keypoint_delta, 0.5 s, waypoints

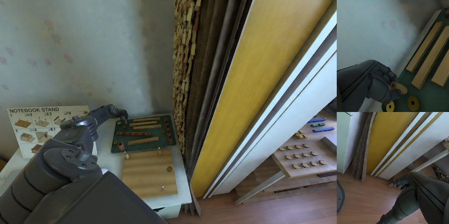R 311 862 -94, -3 100 -9, 31 10 94, 81, tips 13 -10 103, 18 89 104, 3 90 105, -11 90 102, -24 88 86. L -303 695 622, 0 100 0, -21 0 -98, 9, tips 13 -27 104, 21 -50 105, 6 -48 105, -8 -34 49, -18 -33 44. Base. Head 35 45. Camera 1492, 0 70 71, 100 0 0

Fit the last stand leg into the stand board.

R500500500500500500500499500 L508416485503500510499500491t501485495i498508497m499508496r500499499l500500500 B500500500 E499500
